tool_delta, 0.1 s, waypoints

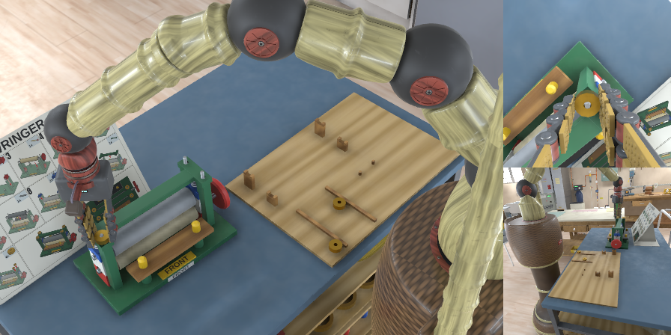R -332 1061 871, 0 100 1, -100 0 0, 27. Base. Camera 2110, -3 71 70, 100 4 0

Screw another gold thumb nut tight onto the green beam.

R502501499499501610491 B500500500
